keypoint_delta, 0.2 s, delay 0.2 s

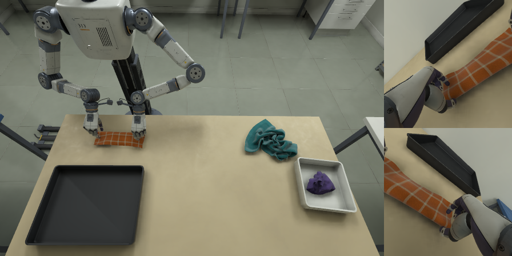R -510 966 579, 0 100 -6, -4 -6 -100, 23, tips 15 20 124, 16 73 125, 6 43 75, -10 40 66, -22 39 59. L -286 966 570, 0 100 -6, 4 6 100, 23, tips 15 -21 125, 15 -73 125, 6 -44 74, -10 -40 66, -21 -39 60. Base. Camera 992, 1 84 54, 100 -2 0

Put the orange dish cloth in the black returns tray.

R500513500499500491499500503t501506499i500495499m500500499r500500500l500500500 L501513500498500489499500506t501492499i500507499m500500499r500500500l500500499 B500500500
